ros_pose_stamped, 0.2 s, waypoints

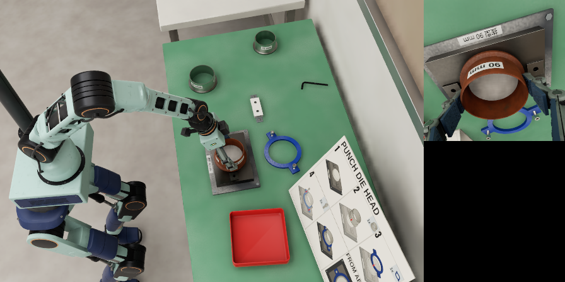R 555 51 61, 33 2 -94, -8 100 -1, 95. Base. Camera 561 -768 1446, -4 53 -85, 100 -5 -8
pose: {position: {x: 0.5546, y: 0.0508, z: 0.0615}, orientation: {x: -0.043, y: 0.985, z: 0.004, w: 0.170}}
gripper: {position: 0.0952}
base: {forward: 0.0000, left: 0.0000, turn_left: 0.000}

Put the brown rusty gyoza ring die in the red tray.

pose: {position: {x: 0.5543, y: 0.0499, z: 0.0865}, orientation: {x: -0.043, y: 0.984, z: 0.004, w: 0.170}}
gripper: {position: 0.0800}
